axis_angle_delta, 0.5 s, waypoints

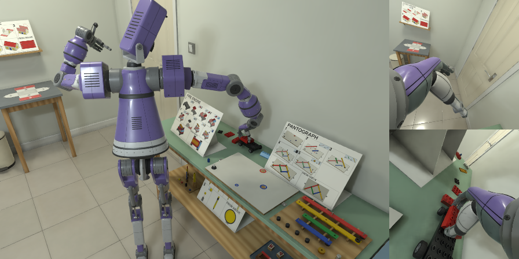R 192 -638 46, 10 -19 -98, 88 47 0, 58, tips 15 9 124, 24 82 125, 6 82 125, -10 42 56. L 530 226 581, 41 -64 -65, -81 -58 6, 96, tips 15 12 123, 21 -106 124, 4 -106 125, -13 -107 122. Base. Camera -1324 -158 981, 87 -9 -48, -10 -99 -1

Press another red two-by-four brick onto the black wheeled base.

right position: 0.0 0.2 -0.4; rotation: 0.30 0.12 0.95 0.8; gripper: 4.3; thumb: 0.2 2.7 -0.4; index: -0.1 -1.4 -0.2; middle: 0.0 -1.4 -0.3; ring: 0.0 -0.1 0.0
left position: 0.0 0.0 0.0
base: 0.0 0.0 0.0
